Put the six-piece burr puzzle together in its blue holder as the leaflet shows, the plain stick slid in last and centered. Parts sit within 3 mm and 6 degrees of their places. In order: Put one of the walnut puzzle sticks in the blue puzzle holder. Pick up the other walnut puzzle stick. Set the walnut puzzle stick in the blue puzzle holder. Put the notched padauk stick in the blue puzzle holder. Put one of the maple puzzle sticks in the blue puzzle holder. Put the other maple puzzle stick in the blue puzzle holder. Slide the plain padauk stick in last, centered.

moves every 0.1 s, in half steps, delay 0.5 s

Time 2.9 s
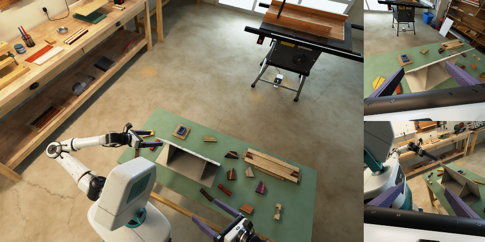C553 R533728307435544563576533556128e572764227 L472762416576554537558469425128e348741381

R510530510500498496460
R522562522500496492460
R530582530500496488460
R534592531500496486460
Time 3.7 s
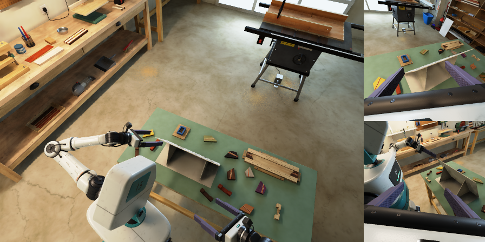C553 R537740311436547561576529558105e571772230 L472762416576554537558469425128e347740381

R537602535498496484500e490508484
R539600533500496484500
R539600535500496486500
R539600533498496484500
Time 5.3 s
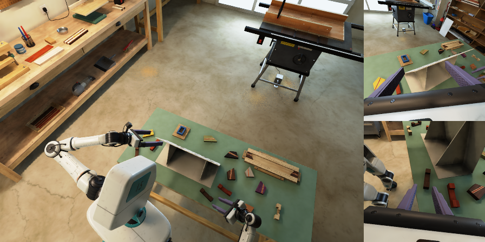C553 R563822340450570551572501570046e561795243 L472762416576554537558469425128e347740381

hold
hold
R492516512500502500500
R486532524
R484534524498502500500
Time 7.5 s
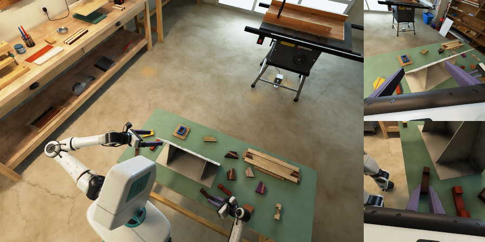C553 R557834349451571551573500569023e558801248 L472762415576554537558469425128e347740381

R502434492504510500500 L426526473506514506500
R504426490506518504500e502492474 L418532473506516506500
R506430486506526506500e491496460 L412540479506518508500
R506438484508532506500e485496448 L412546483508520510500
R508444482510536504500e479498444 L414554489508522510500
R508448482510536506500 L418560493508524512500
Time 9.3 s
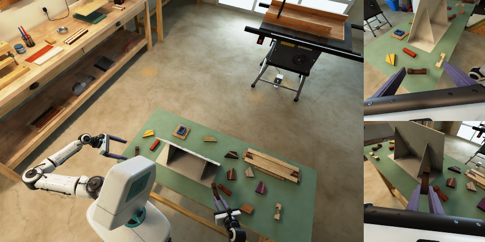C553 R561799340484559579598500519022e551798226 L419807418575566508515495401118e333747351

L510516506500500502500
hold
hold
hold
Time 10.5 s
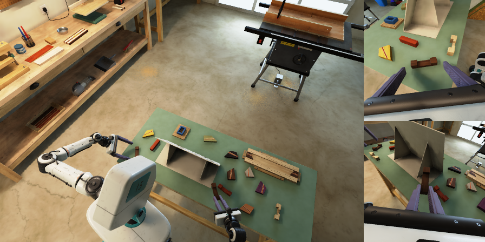C553 R561799340484559579598500520022e551798226 L426829428572569504505500400118e340748370

L500500500
hold
L500500500500498500470
hold
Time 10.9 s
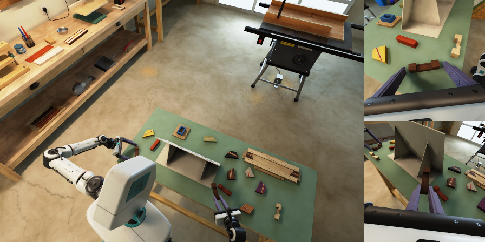C553 R561799340484559579598500520022e551798226 L431834428572569504506500400118e343749374

hold
hold
hold
hold
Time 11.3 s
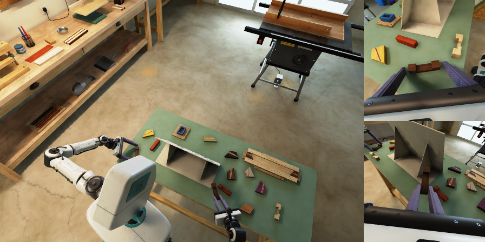C553 R561799340484559579598500520022e551798226 L431834428572569504506500400118e342749374

hold
L500500500500500500490
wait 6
L504478498500502500500
L508454492502502500500e490502480
L518442480504504502500e484502470
L531438466504508500500
L549444447504512500500
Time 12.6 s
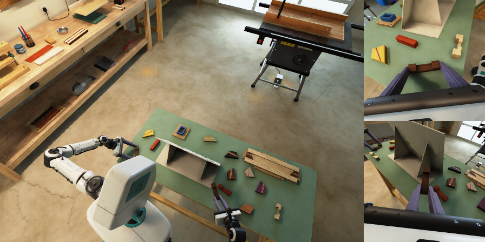C553 R561799340484559579598500520022e551798226 L431834428572569505507500400095e342749374

L561452431504516498500
L569456423504520496500
L571458421502522496500
L571460421500522494500
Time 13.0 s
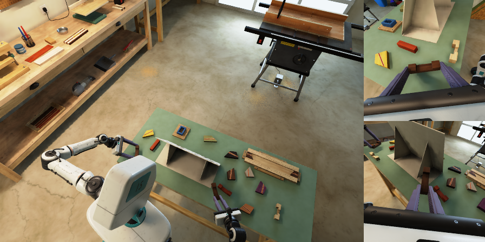C553 R561799340484559579598500520022e551798226 L434824425571570504504502400095e340748369

L569460421498522492500
L569458419496524490500
L569458419492524490500
L567460423490522488500
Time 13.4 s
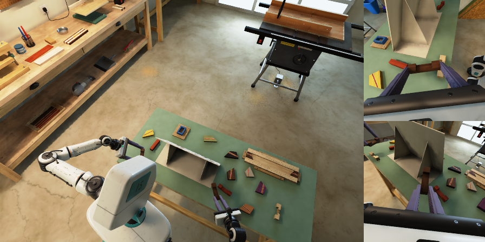C553 R561799340484559579598500520022e551798226 L448814410572569498492505401095e340747370

L561464431490520488500
L549470441492516490500
L539474453494512490500
L522484474496508494500
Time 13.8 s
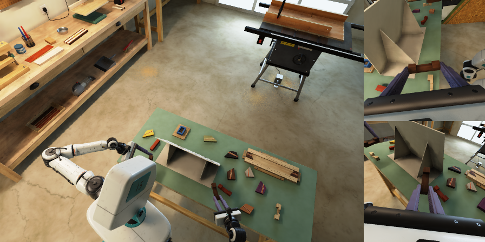C553 R561799340484559579598500520022e551798226 L463805392574565484475505403095e345747378

L508496492
hold
hold
hold
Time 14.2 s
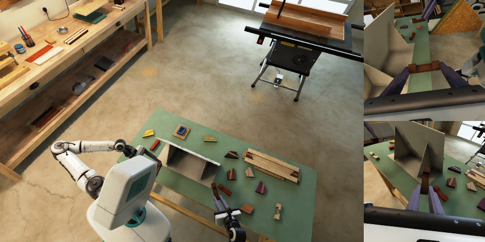C553 R561799340484559579598500520022e551798226 L475797378576558469462501407095e351747386

B496500506
B490500515
B483500526
L496498498 B476499537
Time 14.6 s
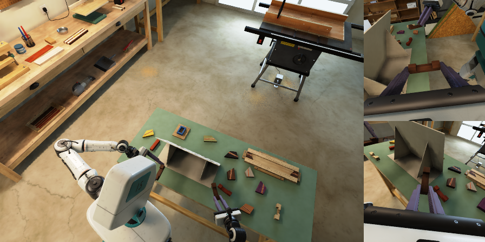C553 R561799340484559579598500520022e551798226 L477796376576556467460500408095e352747387

R498498500 B470498547
R498498500 B464498555
L498498500 B460498562
B456498569
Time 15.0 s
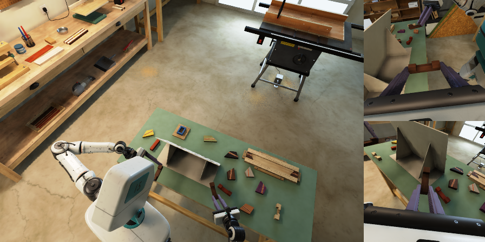C553 R556799342480559578597500524022e551798227 L471796374577556470464500407095e346747380

R500500500 B453497574
R500500500502500500500 L500500498 B451496576
B450496578
B450496578
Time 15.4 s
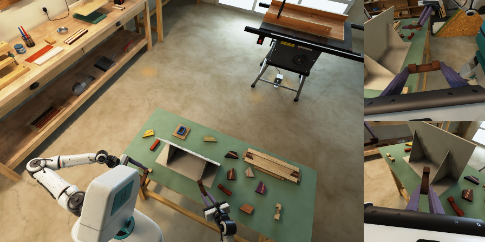C553 R537799346468559574592500539022e551798232 L448796364581556483479500402095e323747349

B451497577
B453497573
B456497569
B460497563
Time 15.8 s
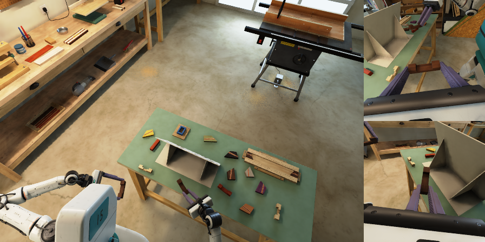C553 R510799347452559565580500560022e549798239 L418796343583556502503500400095e301747300

B465498556
B470499547
B476499537
R502500500 L502500502 B482500527
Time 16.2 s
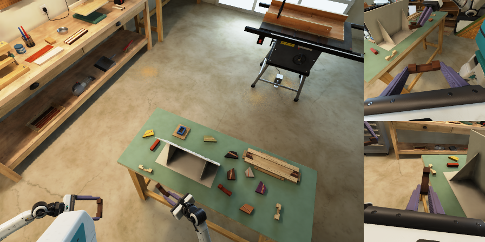C553 R483799342438559553565500576022e546798245 L395796317580556521525500403095e290747249

B490500517
R502502500
B505500505
B513500511
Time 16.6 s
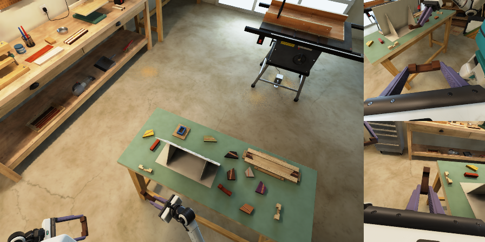C553 R467799335431559543553500585022e543798249 L384796298576556533539500408095e290747215

L500502502 B522500520
B531501527
R498500504 B539502534
L498500502 B545502540
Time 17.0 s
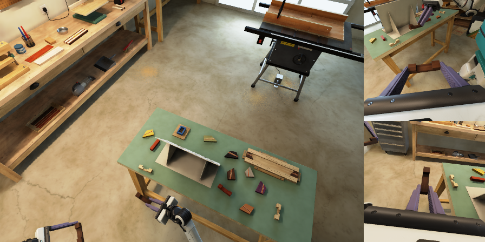C553 R464799334430558541550500587022e542798251 L382796294575556535542500409095e290747208

B551502546
L498500500 B557502550
B562503554
R498502500 B565504558
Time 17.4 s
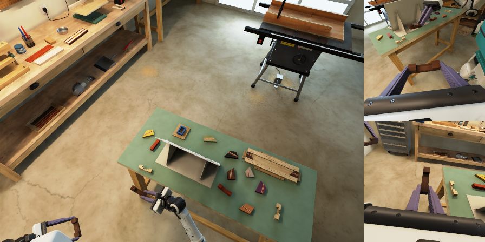C553 R452799349427558535543500590022e537798272 L373796303572556541549500413095e289747210

B568504560
B569504561
B569504561
B568504560
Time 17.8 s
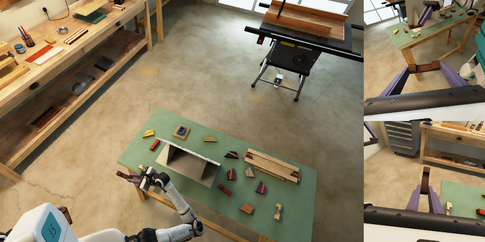C553 R425799375422559523529500596022e521798312 L354796318565556551562500421095e285747213

B566503558
R500498500 B562503555
B558503552
B553502547
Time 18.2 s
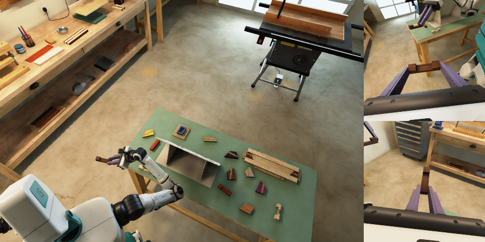C553 R387799401419559508511500599022e493798356 L328796331554556562575500434095e280747215

B547502541
B540501535
B533501529
B524501522
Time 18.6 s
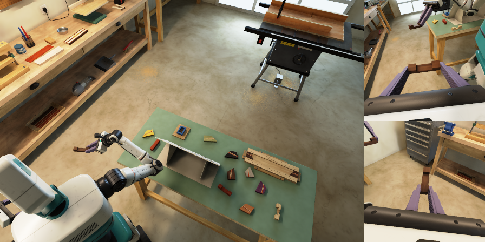C553 R349799418419559495493500600022e461798392 L303796339543556571585500448095e275747217

B516500514
R504498500 L502498500 B507500506
hold
hold
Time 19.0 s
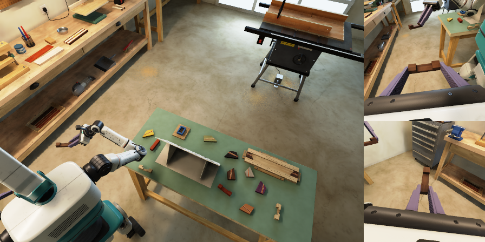C553 R323799425420559486482500598022e437798412 L285796342535556575591500458095e271747217

hold
hold
hold
B501500499
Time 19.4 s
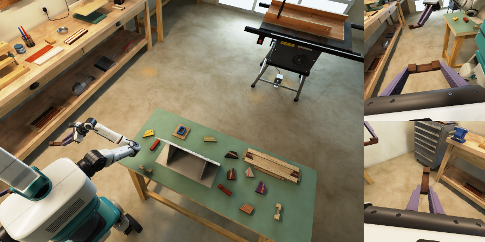C553 R317799427421559484480500598022e431798416 L281796342533556576592500460095e270747217

B504500497
B508500494
B511500491
B514500488
B517500486
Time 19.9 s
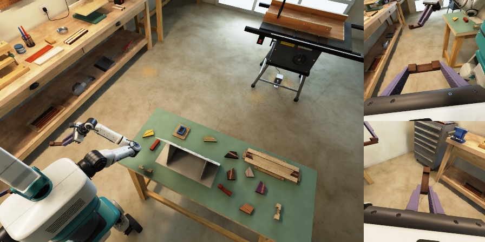C553 R317799427421559484480500598022e431798416 L281796342533556576592500460095e270747218

B521500484
B524499481
B527499478
B530499475
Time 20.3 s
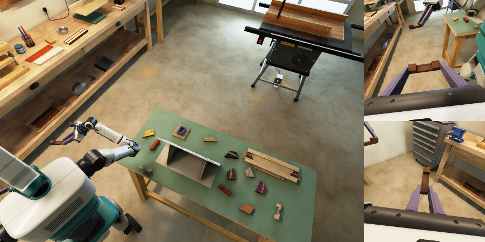C553 R316799430420559486482500598022e430798417 L279796346535556575591500458095e264747223

B534499473
R500500502 B537499471
L500500502 B539499469
B541499466
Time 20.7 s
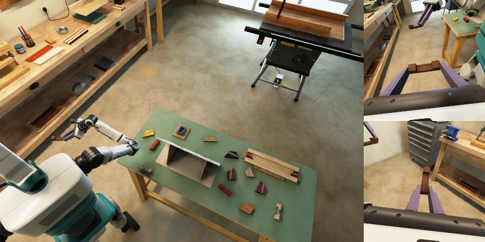C553 R315799439420559490487500599022e428798420 L274796357539556573588500453095e252747236

B544499464
B548498461
B551498459
B553498458
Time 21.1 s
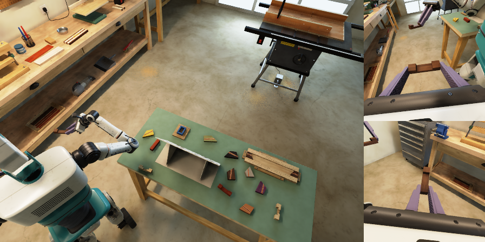C553 R315799453419558497496500600022e426798425 L266796376545556570584500446095e233747257

B554498456
B557498454
R502500500 B559497452
B561497450
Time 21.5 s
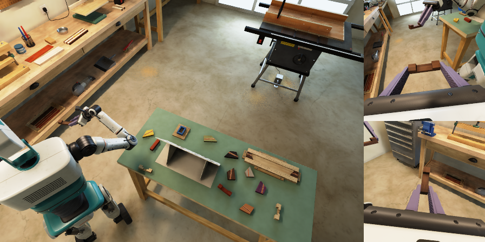C553 R316799472419558506507500600022e423798432 L259796400552556564577500437095e212747288

B563497449
B565497448
B567497446
B568497444
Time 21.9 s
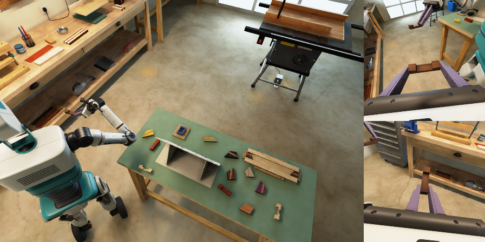C553 R320799494421558517521500598022e421798440 L254796431561556556568500427095e191747327

B570496443
B571496443
L502500502 B572496442
B573496441
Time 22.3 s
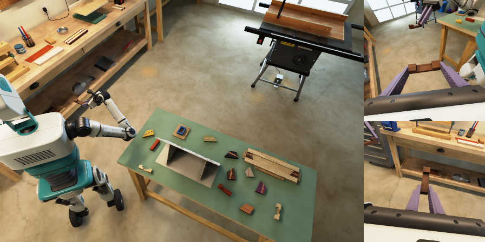C553 R329799519424559529536500593022e419798450 L253796468569556546555500417095e175747375

B574496440
B574496440
B575496440
B575496439
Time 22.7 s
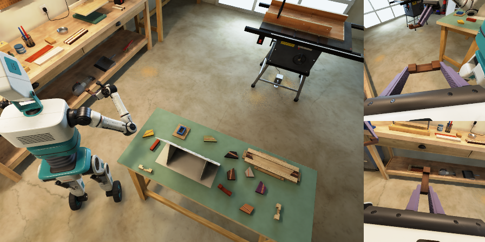C553 R343799545431559542552500585022e420798461 L260796507576556533540500408095e166747430

B576496439
B576496439
B576495439
B575495438
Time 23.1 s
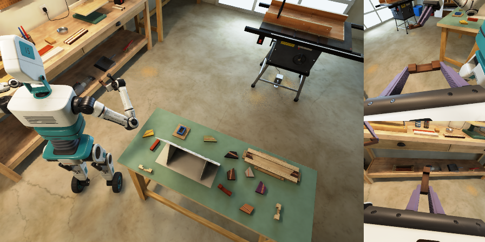C553 R362799568440559554567500575022e422798472 L273796547581556519523500403095e167747489

B575496439
B574496440
B574496440
B573496440
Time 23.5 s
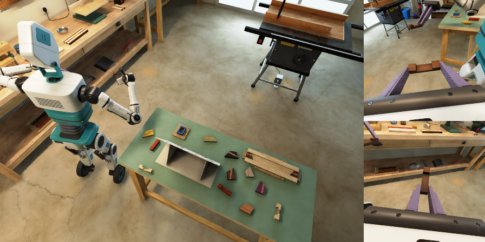C553 R386799589451559564579500561022e427798483 L295796584583556503504500400095e180747547

B572496441
B571496443
B570497444
B569497445
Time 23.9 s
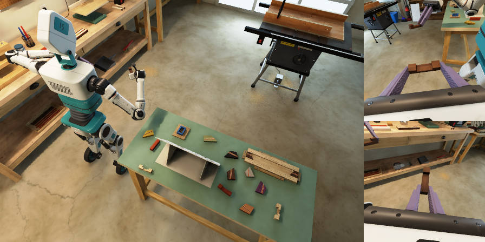C553 R413799604464559572589500545022e434798492 L322796616582556488485500401095e202747601

B567497446
B565497447
B564497448
B562497450
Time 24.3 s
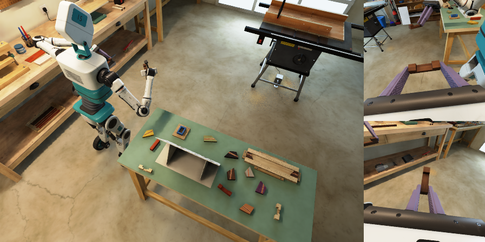C553 R441799613477558578596500528022e441798500 L354796642578556473468500405095e233747648

L500500500 B560497451
B558497453
B555498455
B553498457
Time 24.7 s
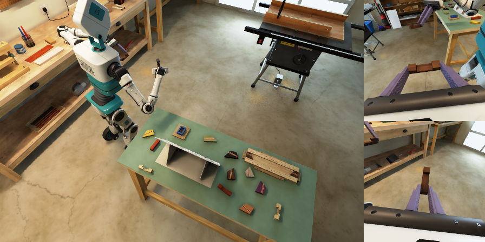C553 R468799618490559581599500512022e449798505 L387796660573556461453500412095e268747686

B551498459
B548498461
B545499463
R498500500 B543499466
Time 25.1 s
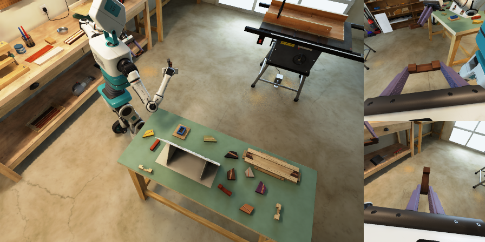C553 R493799618502558581600500497022e457798509 L419796672566556451440500420095e304747714

B540499468
B537499470
B534499472
B531499475
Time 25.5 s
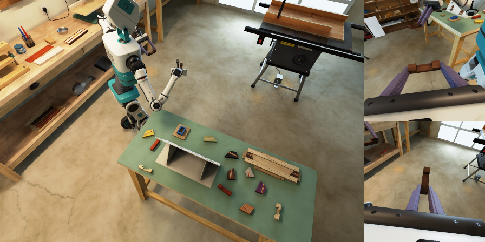C553 R513799615512559580599500485022e464798512 L447796678560556443431500428095e337747734

B528500478
B525500480
B522500482
R500500502 L498500500 B518499485
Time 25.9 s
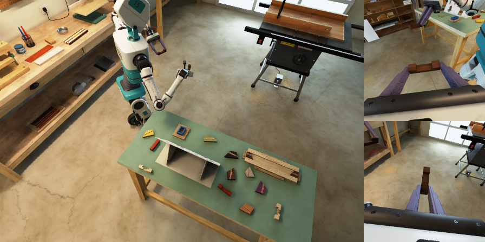C553 R529799611520559579597500475022e470798513 L469796680554556437424500435095e364747746

B515499488
B512500491
B508500493
B505500496
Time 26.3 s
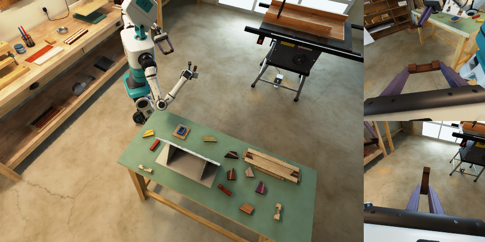C553 R539799608525559577595500469022e474798514 L484796680550556434420500440095e383747753

L498498500
hold
hold
hold
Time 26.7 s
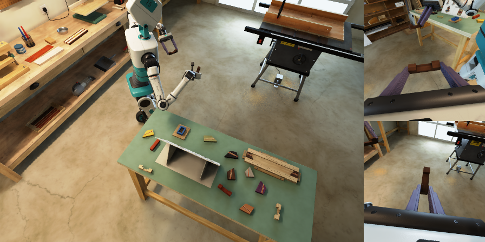C553 R545799606528559576594500466022e476798514 L492796680547556432418500443095e392747755

hold
hold
B502500499
B506500497
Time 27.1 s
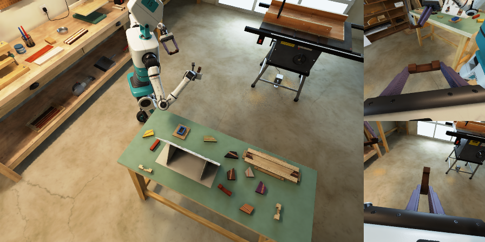C553 R545799606528559576594500465022e476798514 L492796680547556432418500443095e392747755

B510500495
B514500492
B518500490
B522500489
B525500487
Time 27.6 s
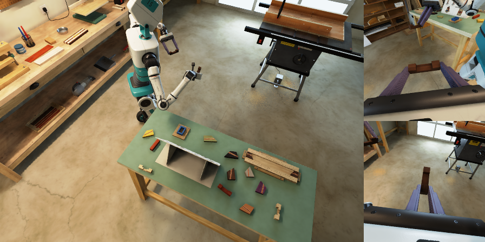C553 R546799605528558576594500465022e477798514 L493796680547556432418500443095e394747756

B529499484
B532499482
B536499481
B539500479
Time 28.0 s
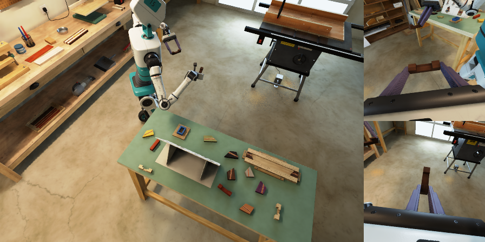C553 R552799604530558575593500463022e481798515 L501796681545556431416500445095e405747759

B543499477
B546499476
B549499474
B552499472
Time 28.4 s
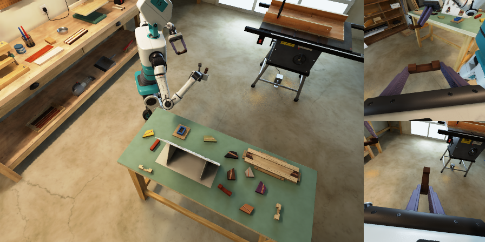C553 R564799602534558574591500458022e489798516 L516796680542556429414500450095e425747764

R500500500 B554498471
B557498470
R500500498 B560498468
B562498466
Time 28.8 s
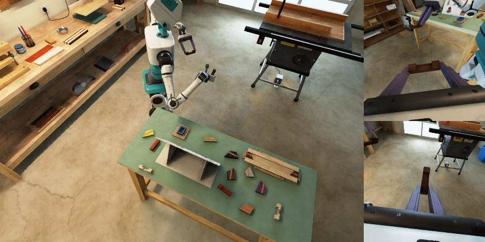C553 R580799598539558571588500452022e500798518 L539796679536556426410500456095e455747769

B564498465
L500500498 B566498465
B568498464
B569498463
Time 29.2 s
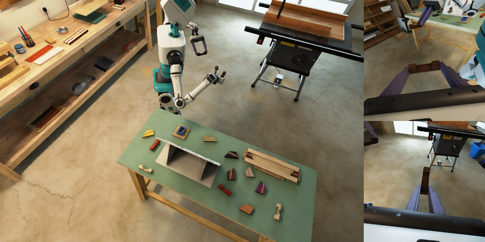C553 R601799590546558567583500444022e514798518 L567796676530556423407500464095e493747773

B571498462
B572497461
B573497461
B574497460
